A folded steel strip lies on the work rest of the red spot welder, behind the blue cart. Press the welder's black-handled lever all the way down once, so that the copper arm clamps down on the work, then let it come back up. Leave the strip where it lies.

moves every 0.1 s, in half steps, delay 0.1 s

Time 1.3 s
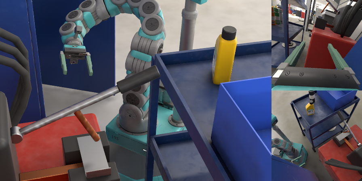C536 R454729580521507402404481478080e490701674

hold
R500496498
R500484498e500484500
R500470500e500468500
R500460500e500460500
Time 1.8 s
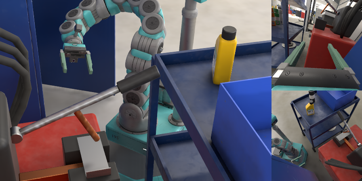C536 R454725580521507402404481478080e490698674

R498450498e502456498
R498450498e502454498
R500456498e500456498
R500460498e500460500
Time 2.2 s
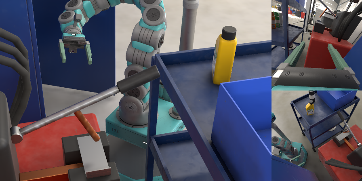C536 R454714580521507402404481478080e490688673

R500462500e500462502
R500460500e500460500
R500462498e500462500
R498462498e500462500
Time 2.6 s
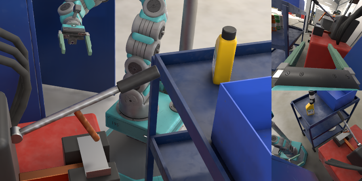C536 R454705580521507402404481478080e490679673

R498466500e498464502
R500476498e495470503
R500490498
hold
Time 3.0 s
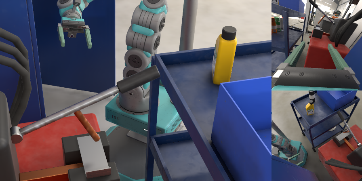C536 R454700580521507403404481478080e490673674

hold
hold
hold
R503488480502500500460
R507478459504500503460
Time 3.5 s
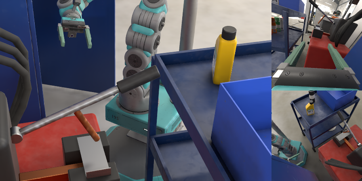C536 R454700580521507402404481478080e490672673

R515472448508500503460
R519468446510498504460
R522462439509498506460
R526456431507496505460
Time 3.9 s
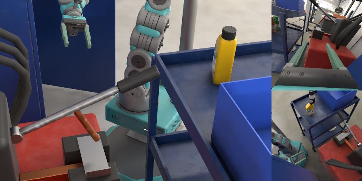C536 R458693568522514403405480475055e493664664

R525454425507496505460
R523450421509498508460
R524448419509498508467
R524448417509498508500
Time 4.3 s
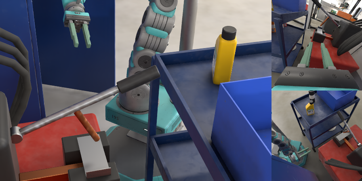C536 R464682551524523406407476471019e495654651

R524450415509500508500
R524448415507500509500
R524452415507500509500
R525450413509502510500
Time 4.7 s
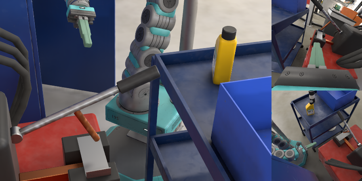C536 R470671532524531408410473467000e499644635

R526454413509502510500e515470434
R525454413506502511500e510476437
R525456413504504511500e513480433
R529454412504504511500e515484432
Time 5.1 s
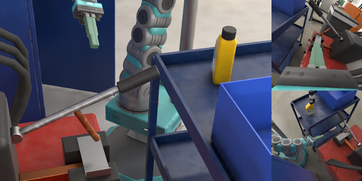C536 R477660513520540411412467465000e503638619

R529454412504506511500e519488424
R527460411505506509500
R529460412505506509500
R529462412502506511500
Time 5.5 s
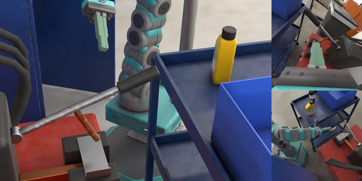C536 R485650493513547413414462466000e507636601

R530466414502506511500
R532472418503506509500
R531480424503504509500
R528484432501504506500
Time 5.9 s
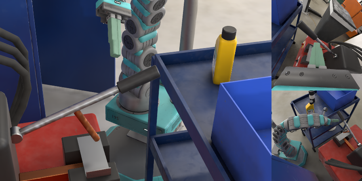C536 R493644474505551414416456468000e507638582

R522490441499504504500
R520498451501502504500e467520440
R519502459501502504500e471520443
R518508464502502502500e484522447
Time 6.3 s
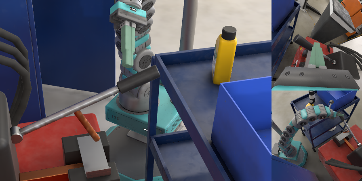C536 R500643462501554416417453469000e501642568

R519512473502502502500e492524452
R512508486e494516473
R501502496500502500500e500504490
hold
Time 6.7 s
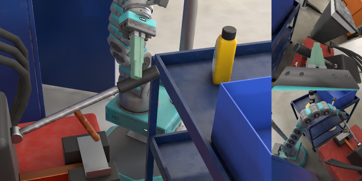C536 R503645456498555416418452470000e500645562

R499496504
hold
hold
R497496504
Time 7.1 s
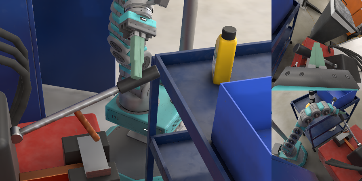C536 R503645456498555416417452470000e500645562

R497494506
hold
hold
R499498504
hold
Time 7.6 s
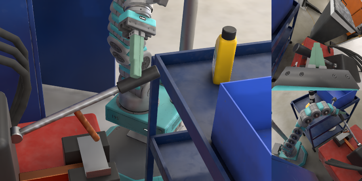C536 R503645457498555416417452470000e499645562

R503502505
R507514505
R513526506
R515538507
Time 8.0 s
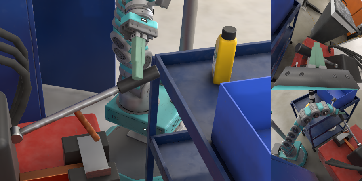C536 R505648457498554416417452470000e506643567

R519546507
R519552507
R517556509
R515556509
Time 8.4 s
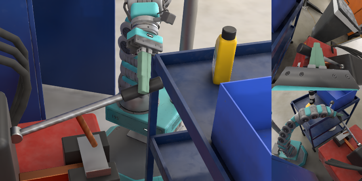C536 R509659458498554416417452471000e519644573

R513552508
R511546508
R507536507
R505532507
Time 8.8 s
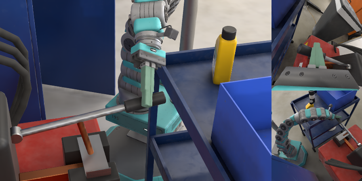C536 R510668458498553416417452471000e524647575

R505524505
hold
hold
hold
R503510505
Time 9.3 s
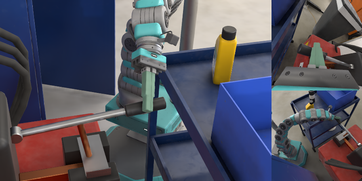C536 R511670458498554416417452471000e526647576

R503512505
R503514505
hold
R504514503
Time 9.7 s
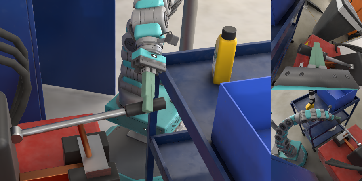C536 R511671459498553415417451472000e526647576

hold
hold
R502496502
R498476502
R494454501
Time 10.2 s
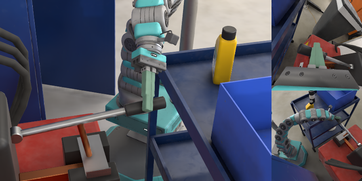C536 R510668458498554416417452471000e524646575

R490440500
R484432499
R480432501500498500500
R478436500
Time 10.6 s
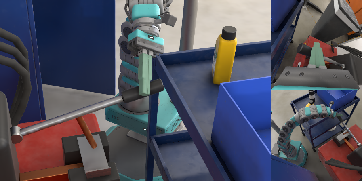C536 R507654458499555416418452470000e514643571

R478442498
R482458499e436510457
R482472499e451512464
R488482500e473508477
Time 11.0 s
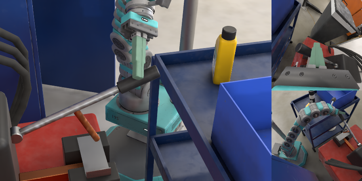C536 R503644457499555416418452470000e501645563

hold
hold
R497496504
R497496506500500500540
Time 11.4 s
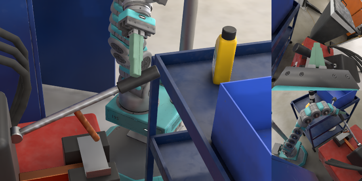C536 R503644457499555416418452470000e499645562

R499490518500500500540
R501484533500500500540
R501480553502502500540
R499486565506500499540
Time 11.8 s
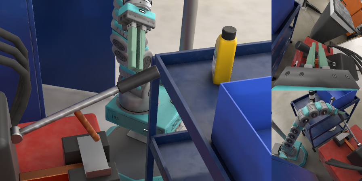C536 R503641463498555417417452470017e503641569

R502494573510500500540
R500508575514500500540
R500512571514500500540
R500516563514502500536
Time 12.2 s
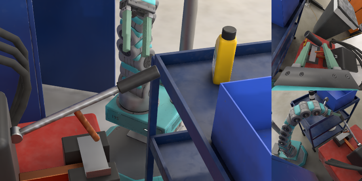C536 R503642479499562421417455466053e508635582

R500514547512500500500
R501510533508500499500
R497506516
R499502506502500500500
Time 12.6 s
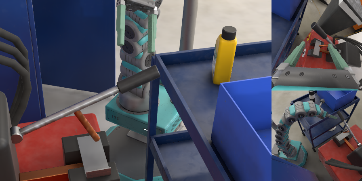C536 R503645487499566425417457464080e511634587

R498500502502500500500
hold
hold
R500500502
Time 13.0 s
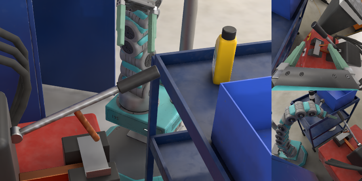C536 R503645486499567426417457463080e510634587

hold
hold
hold
hold
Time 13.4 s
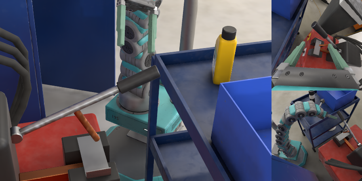C536 R503645486499567426417457463080e510634587

hold
hold
hold
hold
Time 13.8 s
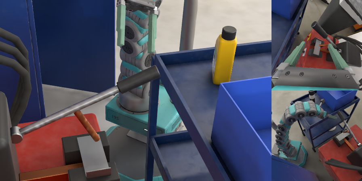C536 R503645486499567426417457463080e510634587

done
